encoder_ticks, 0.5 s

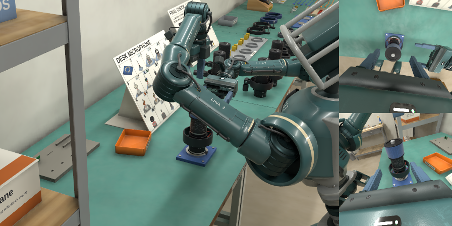R joints 87 45 -88 96 -20 57 -80, 428 -19 157, -28 92 -26, 96 29 0, 79. L joints 118 22 -83 83 -65 110 -103, 435 80 264, 0 0 -100, 18 -98 0, 82. Torso joints 245. Base. Camera -403 1163 795, 59 -68 -43, -75 -66 3
3040,2557,1049,3142,1821,2698,1141,79,3394,2301,1106,2989,1309,3302,879,82,245,0,0,2048

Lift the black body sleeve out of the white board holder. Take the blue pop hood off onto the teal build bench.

2988,2509,1030,3131,1800,2646,1100,62,3495,2313,957,3025,1406,3203,1185,82,244,0,0,2048
